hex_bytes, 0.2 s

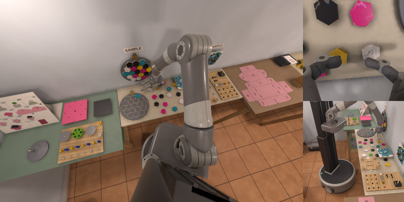R 33 838 555, -3 100 0, -99 -3 -10, 47, tips 0 -36 158, 30 125 157, 0 34 160, -30 125 157. Base. Head 19 64. Camera 878, 0 90 43, 100 0 0

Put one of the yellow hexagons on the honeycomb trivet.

7856C28787F5804863B12800800800800800800800800800800800800800800800800800
